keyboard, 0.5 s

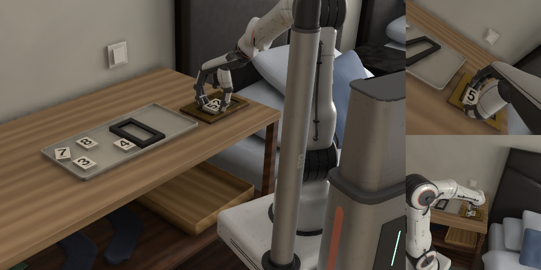R 40 745 1557, -7 99 -8, -75 0 67, 55, tips 22 28 177, 35 104 178, 9 104 177, -15 61 79, -31 59 72. Base. Camera 785, 0 48 87, 100 -1 0

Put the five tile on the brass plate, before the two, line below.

> a2 f2 s2 i4 l3 x14 thumb 2 -7 1 index 0 2 0 middle 0 4 1
